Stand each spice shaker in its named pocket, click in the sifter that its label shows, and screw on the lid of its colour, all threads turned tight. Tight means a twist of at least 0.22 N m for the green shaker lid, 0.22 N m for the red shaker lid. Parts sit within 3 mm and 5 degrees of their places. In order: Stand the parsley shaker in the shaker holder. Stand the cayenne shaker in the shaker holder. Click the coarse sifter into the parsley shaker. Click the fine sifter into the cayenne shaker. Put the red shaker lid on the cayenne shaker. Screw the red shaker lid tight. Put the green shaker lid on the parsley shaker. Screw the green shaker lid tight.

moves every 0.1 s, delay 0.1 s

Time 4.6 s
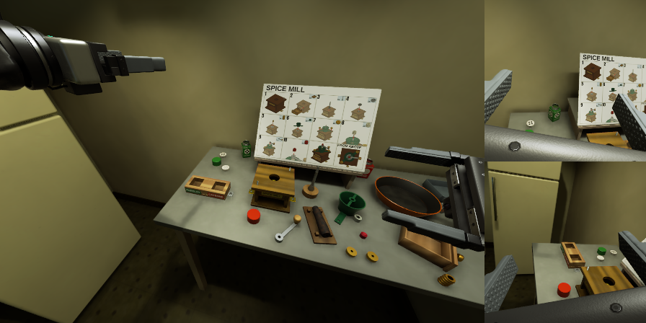C535 R558544298413507548542460582110e588600235 L451505341545507589589507454110e373517246

hold
R500503500 L500503500
R500509500e500509500 L500509500e500509500
R500518500e500518500 L500518500e500518500
R500524500e499523499 L500524500e500523500
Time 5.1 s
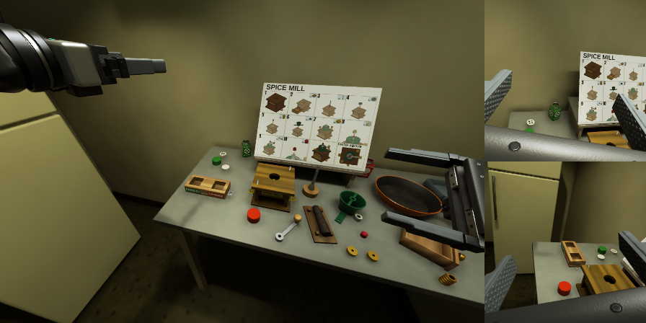C535 R558545298413507548542460582110e588599235 L451506341545507589589507454110e373516246

R500526500e497523497 L500526500e499525501
R500523500e499521498 L500523500e500523501
R500520500e500520500 L500520500e500520500
R500515500e503518504 L500515500e501516499
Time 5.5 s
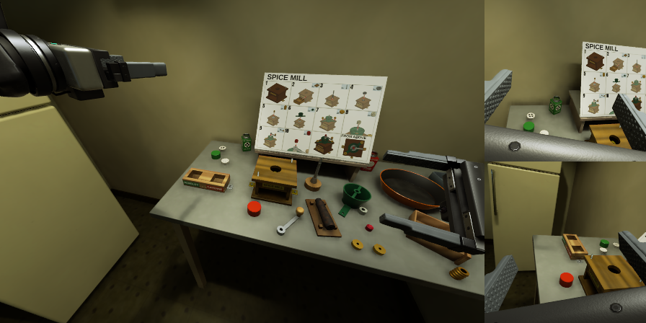C535 R558546298413507548542460582110e587600234 L451507341545507589589507454110e373517246

R500507500e505512505 L500508500e501509499
hold
R500500500
hold
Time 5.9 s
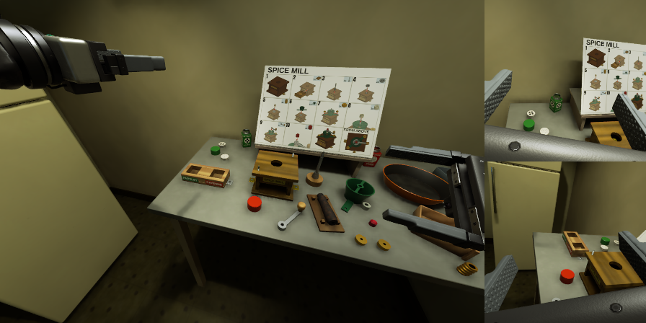C535 R558544298413507548542460582110e588600236 L451505341545507589589507454110e373517246

hold
hold
R499500500
R497499501499499500500
R493497502497498499500
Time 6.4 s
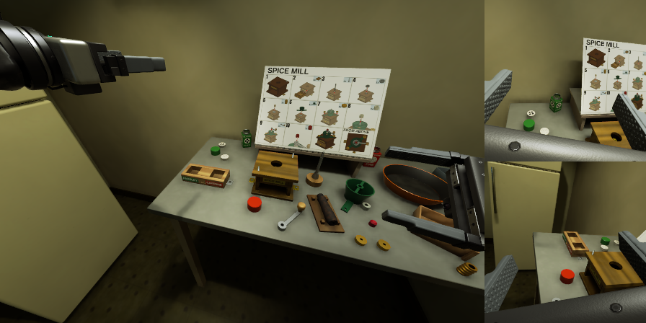C535 R558544298413507548542460582110e588600235 L451505341545507589589507454110e373517246

R490496504496497498500e507494512
R486495504495496497500e507493516
R483494505493496496500e510490518
R480494505492496495500e512487520
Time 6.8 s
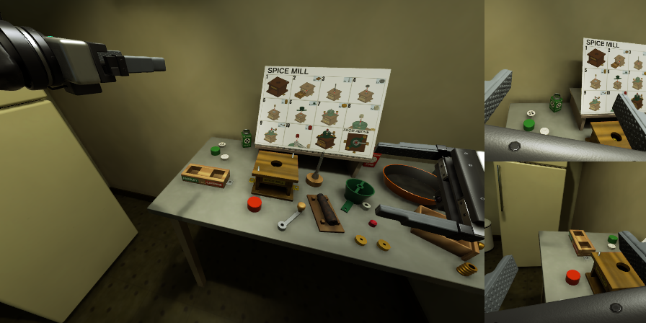C535 R554542300411512544537464586110e591598240 L451505341545507589589507454110e373517246

R479495505491497494500e514484522
R478496505489498493500e515481523
R478497504488499491500
R479499504488501490500
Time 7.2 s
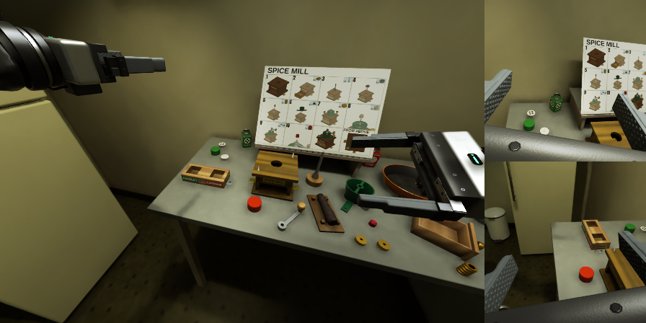C535 R544540302411526537530474592110e597591250 L451506341545507589589507454110e373517246

R481502505487504489500
R484504505486507488500e519466521
R488506506486510487500e521462518
R493509507487513487500e519461514
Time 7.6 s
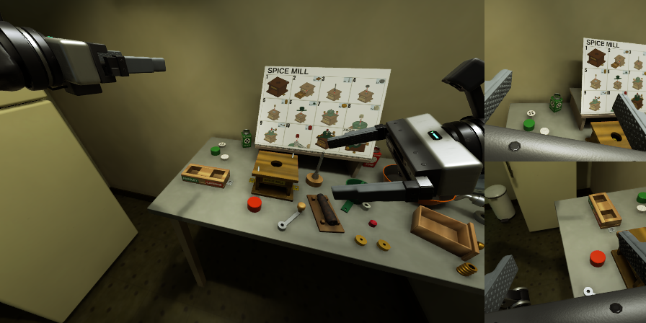C535 R536541304419548534532488594110e605578260 L451506341545507589589507454110e373517246

R499510508488517487500e518461510
R506511510488520488500e517460506
R512511511489522489500e518461501
R517511512491525491500e516462497
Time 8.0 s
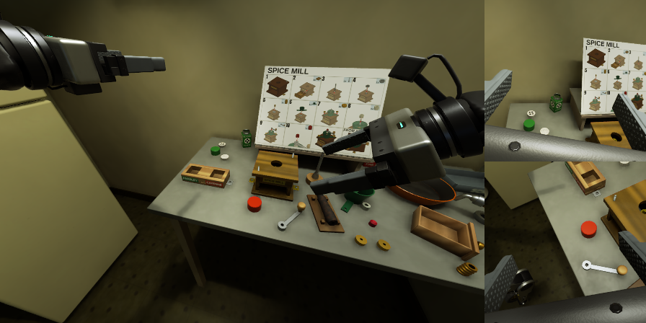C535 R535545308439569540552497585110e612561265 L451505341545507589589507454110e373517246

R522510511493527492500e516465493
R527508511495527494500e513466490
R530506511496528495500e513469488
R533505509498528497500e511473485
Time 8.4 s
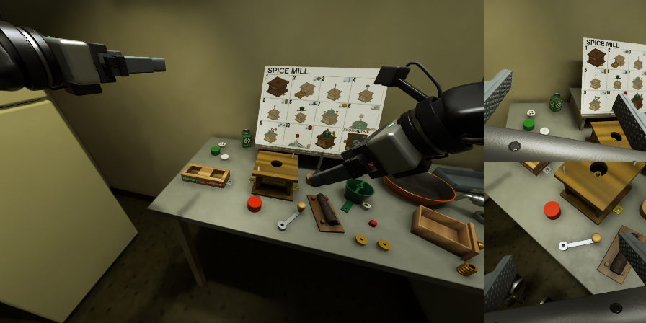C535 R545549313466580550581497559110e619545262 L451505341545507589589507454110e373517246

R534504507499527498500e510477484
R533502506500526500500e509480485
R532501505501525501500e507482483
R530501503502522501500e506485483 L500500500
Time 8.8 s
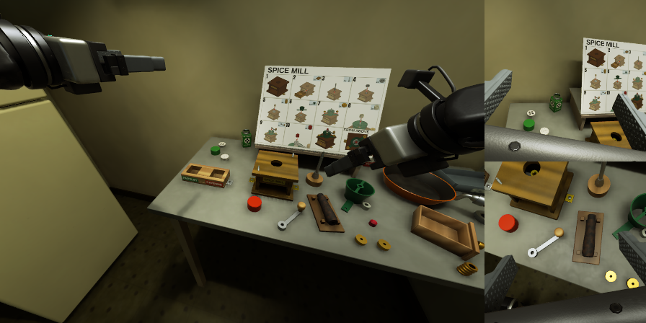C535 R557551316489582557596495527110e623534255 L451505341545507589589507454110e373516246

R527500502502520502500e505490486
R524499501502517502500e503491488
R520500500502514502500e503494489
R516501499502511502500e502496490
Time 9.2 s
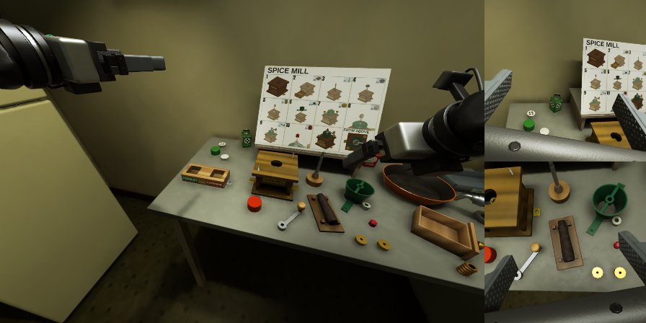C535 R570551317506580560600497494110e626529249 L451505341545507589589507454110e373516246

R512500500501508501500e502496493
R507499500501505501500
R503500500500503500500
hold
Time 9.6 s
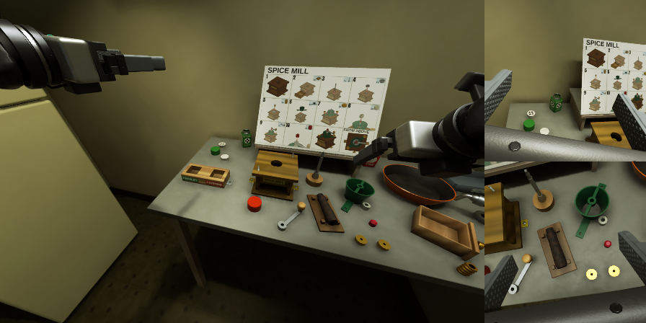C535 R577551317513579560598500478110e627528245 L451505341545507589589507454110e373516246

hold
hold
B500500497
B500500488
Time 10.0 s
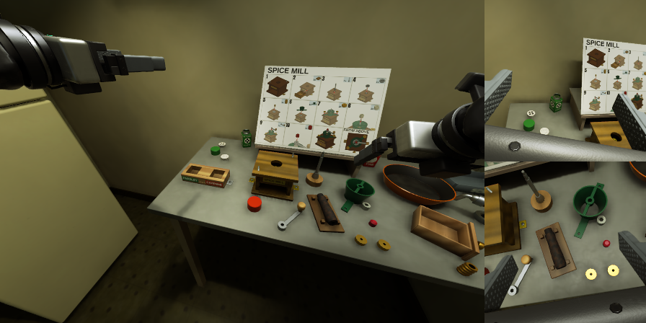C535 R577551317514579560597500477110e627528246 L451505341545507589589507454110e373516246

B500500477
R501500499 L501500500 B500500465
B500500454
L501500500 B500500445
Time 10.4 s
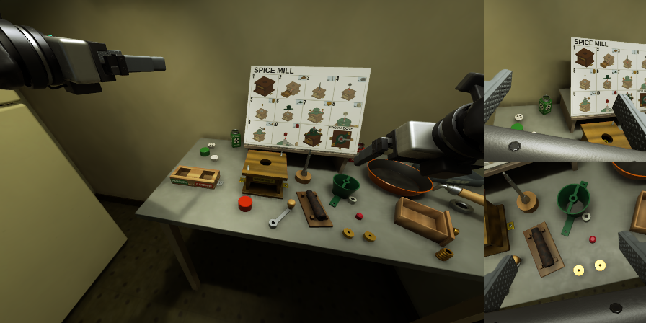C535 R577551317514579560597500477110e626528248 L451505341545507589589507454110e373516243

L501500500 B500500437
L501500500 B499500431
R501500499 L501500500 B499500426
B500500423
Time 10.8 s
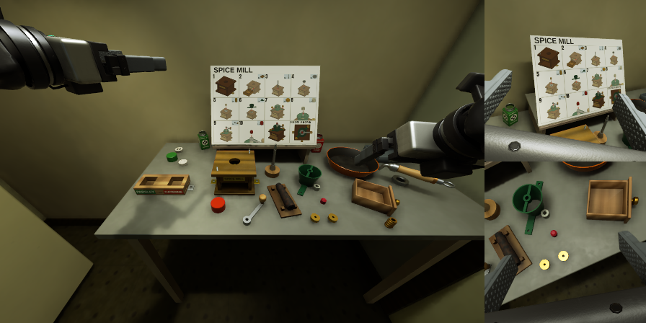C535 R577551317514579560597500477110e626528249 L451505341545507589589507454110e372516242

B500500422
L500500501 B500500423
B500500426
B500500430
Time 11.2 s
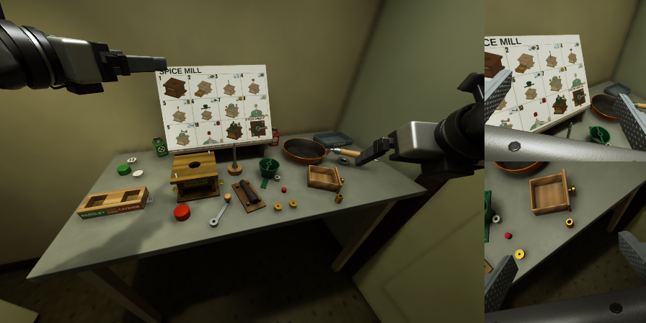C535 R577551317514579560597500477110e626528249 L451505341545507589589507454110e372516242

B500500437
B500500445
R499500501 L499500499 B500500454
B499500463
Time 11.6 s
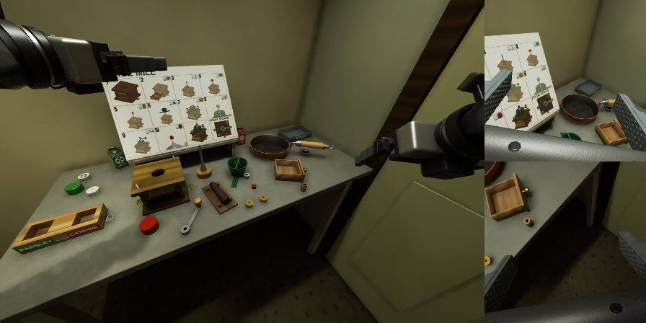C535 R577551317514579560597500477110e626528247 L451505341545507589589507454110e373515244

B499500475
B500500487
R499500501 L498500500 B503500500
R499500501 B511500513
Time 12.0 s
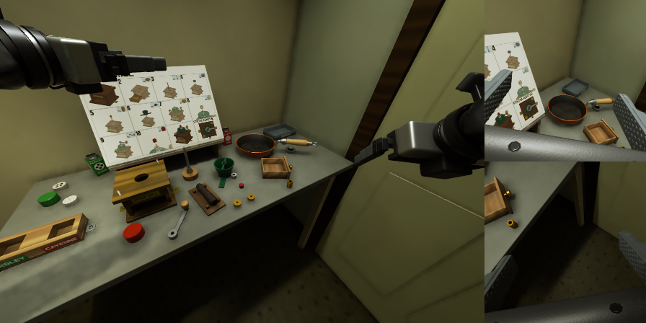C535 R577551317514579560597500477110e627528245 L451505341545507589589507454110e373516246

B522501527
R499501502 B534501540
L499502502 B544502552
R499500502500499500500 L499501501 B552503562
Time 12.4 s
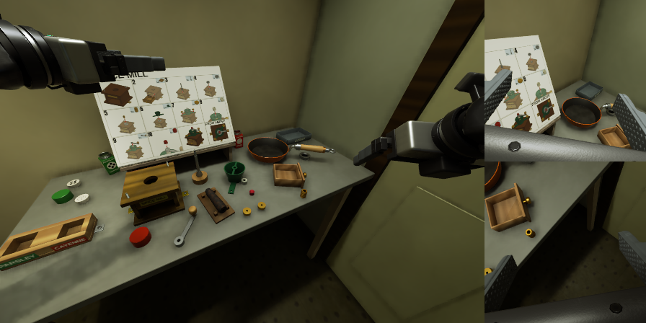C535 R576551317514579560597500477110e627528241 L451505341545507589589507454110e373517246

B557504569
B560504573
L499500500 B561504574
B560504573
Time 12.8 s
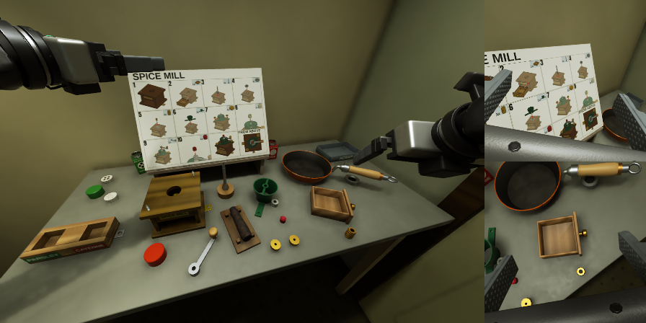C535 R576551317514579560598500478110e627528239 L451505341545507589589507454110e373517246

B556504568
B550503561
B543502552
L501499499 B533501541
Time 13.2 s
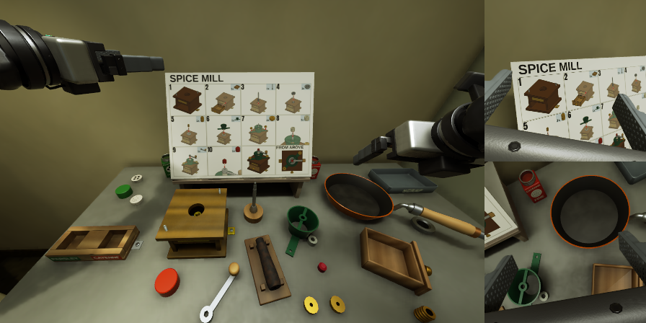C536 R576551317514579560598500478110e627528241 L450505341546507589589507454110e373517245

B522501527
R501500498 B510500513
R501499497 L501499498
hold
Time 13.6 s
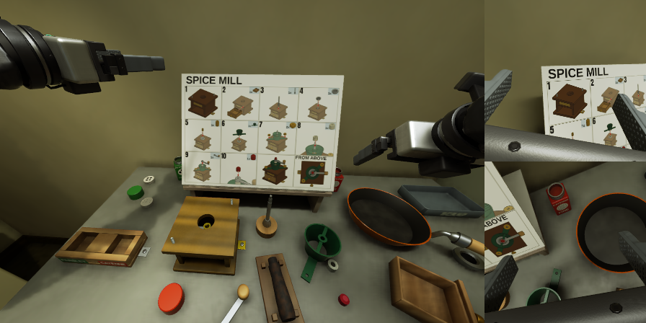C536 R577551317514579560598500478110e627528245 L451505341546507589589507454110e373517245

hold
R500501501500501500500
hold
R500500500
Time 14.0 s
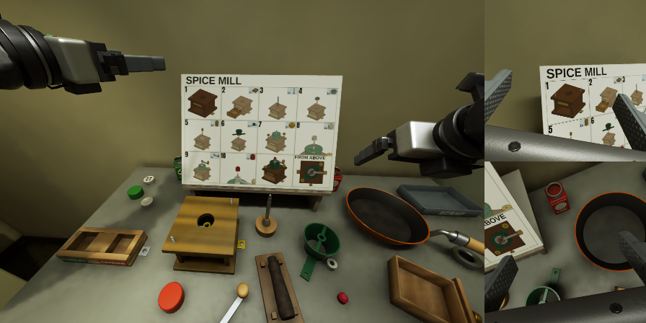C535 R577551317514579560597500477110e627528245 L451505341545507589589507454110e373516246

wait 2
R500500500
hold
L500498500501500498500
L500494499502501496500
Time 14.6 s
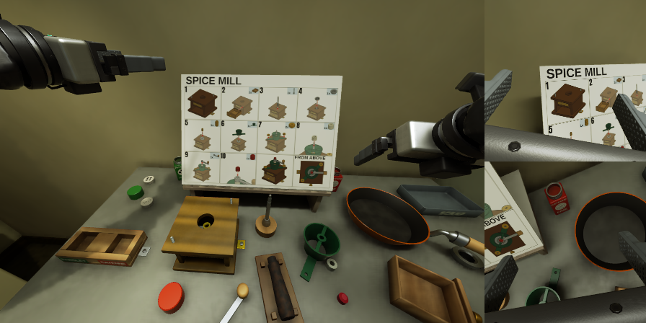C535 R577551317514579560597500477110e627528246 L451505341545507589589507454110e373516246

L501491498503502495500e499504499
L501488496504503493500e499504497
L502486494505505491500e498507496
L503484493506507489500e498509497
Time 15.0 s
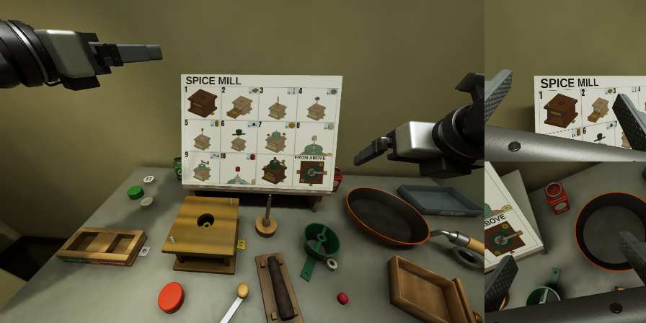C535 R577551317514579560597500477110e627528246 L451501340549498587587501451110e372518245

L505482490506508488500e498511498
L507482487506510488500e498513499
L510484483506513488500e499515501
L512486480505516488500e498517501
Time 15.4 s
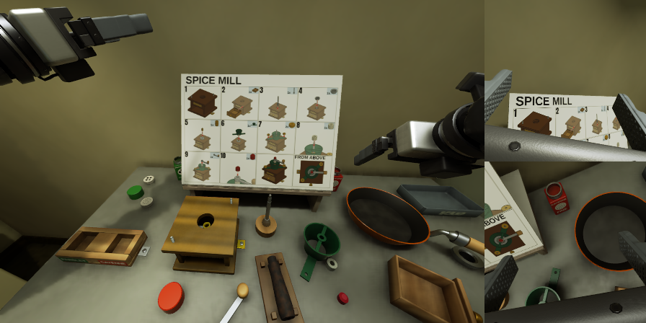C535 R577551317514579560597500477110e627528246 L454493335558481579579491439110e371523244

L516490477503518490500e498517502
L519494473502521492500
L522500470500523494500e500519505
Re499500500 L524507469498524498500e501519509
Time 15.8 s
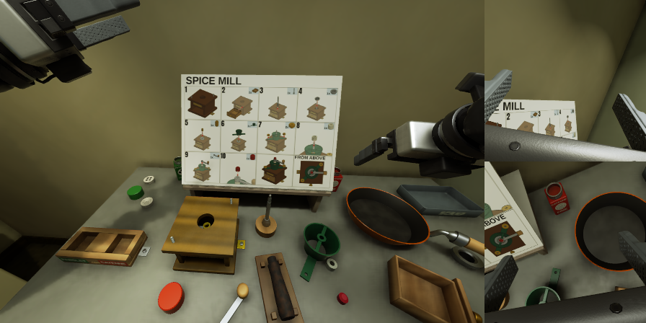C535 R577551317514579560597500477110e627528246 L461490324575468558557484419110e371530245

L527516468495525503500e501518512
L529523467493525507500e503517515
L528531469490523511500e504516516
L527538471488520515500e505513517
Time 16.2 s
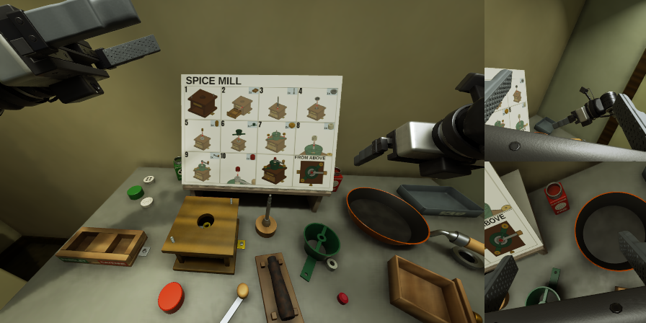C535 R577551317514579560597500477110e627528246 L473497310593477530525479405110e372538250

L524545475487517519500e507510519
L521549480486514523500e507506521
L516553486485509526500e509504523
L511554493486503528500e509503523
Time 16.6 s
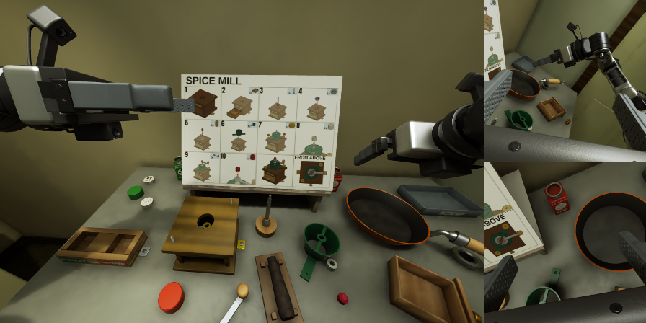C535 R577551317514579560597500477110e627528246 L483517300599510508511465407110e374543258

L505553500487498530500e509501524
L499550507488493530500
L494545513491487529500
L490539518494483527500
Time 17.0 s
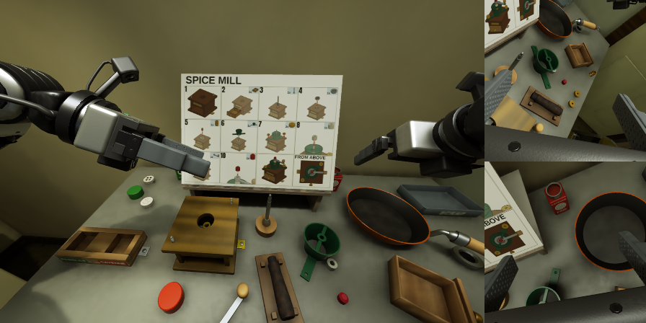C535 R577551317514579560597500477110e627528246 L485537300588547506529457414110e379543268

L486532522496480525500
L483524525499478522500
L482517526502477519500e510486516
L482510525504477516500e509485514
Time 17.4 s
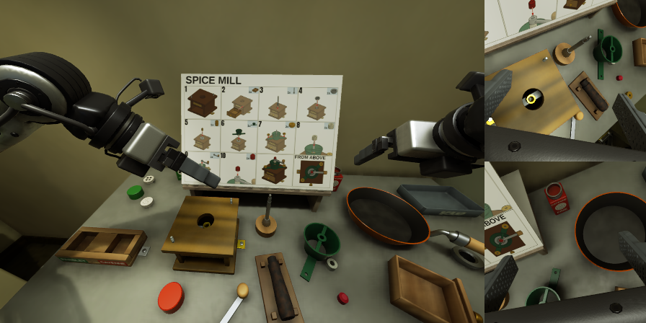C535 R577551317514579560597500477110e627528246 L479552311557578526569472433110e384539277

L482504524505478512500e510486512
L483500522506479510500e508490511
L484497519507481508500e507491509
L486495516508484506500e506489506
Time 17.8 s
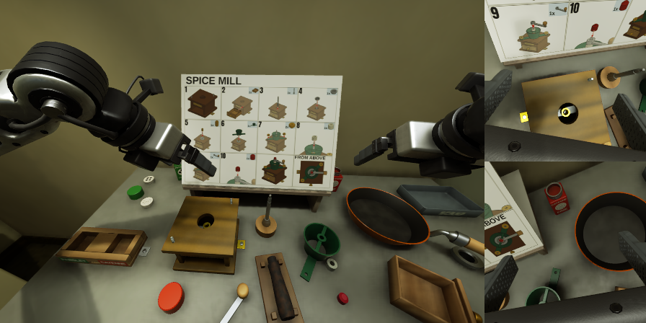C535 R577551317514579560597500477110e627528246 L471554321530583547590491458110e387534282

L489494513507487504500
L492494510505489502500
L495496506503493502500
L497497503502496501500
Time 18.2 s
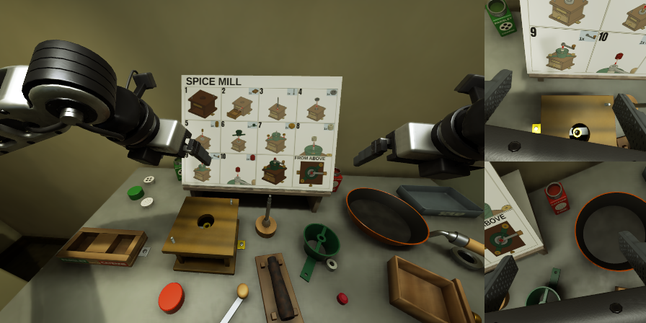C535 R577552317514579560597500477110e627528246 L466552326516580559597499476110e390531285

hold
hold
hold
L490504503500504500464
L478509507501509500500
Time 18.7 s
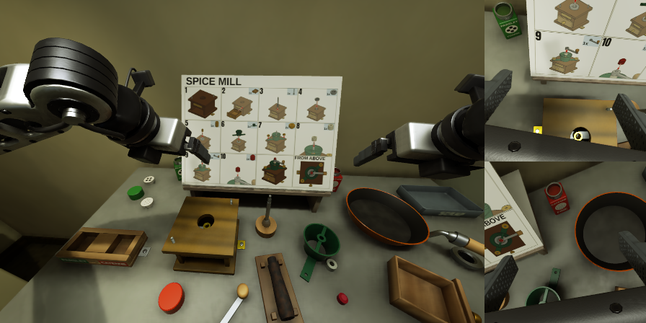C535 R577551317514579560597500477110e627528246 L466551327514579560597500478110e390530285

L468513512501513500500
L464516516500516500500
L464519522500518500500
L466520526501519500500
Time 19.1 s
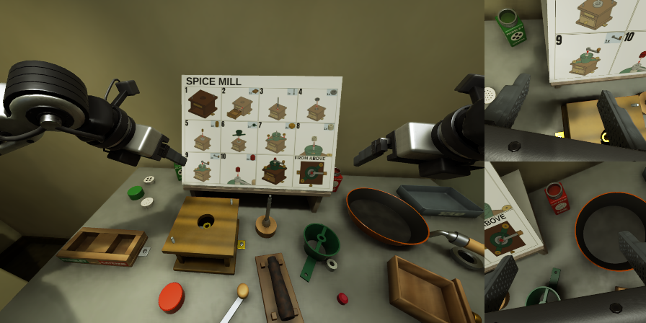C535 R577551317514579560597500477110e627528246 L454557332524579557592500461074e379535270

L470521531501519500500
L475522535501519500500
L481523539501518500500
L485523541501518500500
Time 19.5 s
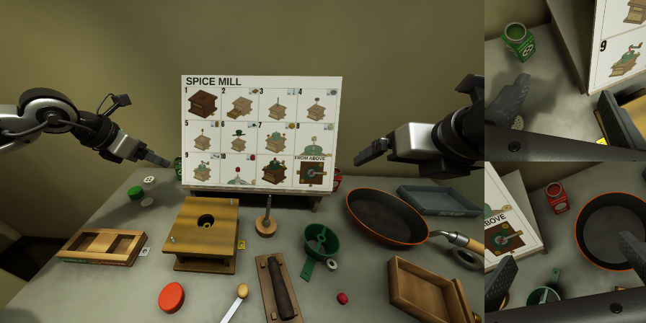C535 R577551317514579560597500477110e627528246 L442565343538578550580500440074e376537262

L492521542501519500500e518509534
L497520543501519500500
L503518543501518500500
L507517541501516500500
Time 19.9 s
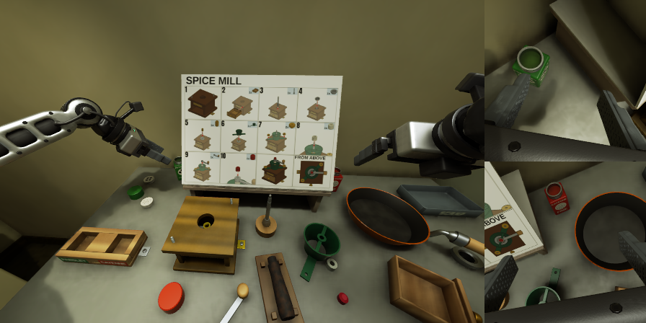C535 R577551317514579560597500477110e627528246 L436575363552577536557499418074e383541276

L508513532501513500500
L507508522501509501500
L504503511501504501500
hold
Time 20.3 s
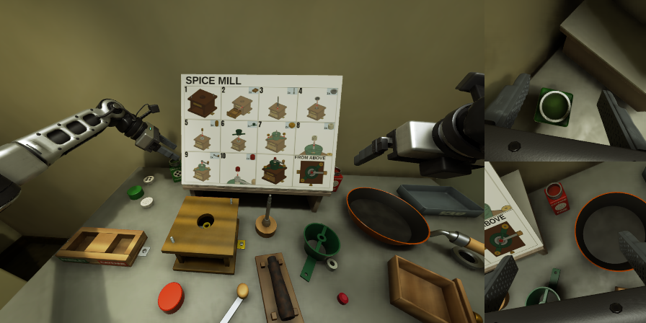C535 R577551317514579560597500477110e627528246 L439581377559577525540500408074e398544291

hold
L494493494
L487488488500499500500
L478493481500498500500
